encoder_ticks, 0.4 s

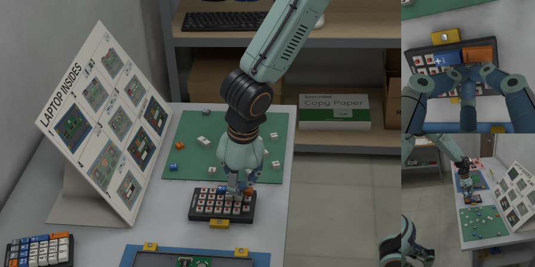R joints -29 34 102 -22 38 -91, 462 211 56, 13 -13 -98, -71 68 -18, 1, tips 0 -8 147, 8 4 147, -8 5 147. Torso joints 290. Base. Camera 338 1250 960, 14 -80 -59, -99 -12 -8
1723,2430,3208,1797,2475,1016,1,0,-8,147,8,4,147,-8,5,147,290,0,0,2048

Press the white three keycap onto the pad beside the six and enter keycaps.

1724,2447,3208,1788,2459,1025,0,0,-2,146,1,1,145,-3,2,145,290,0,0,2048
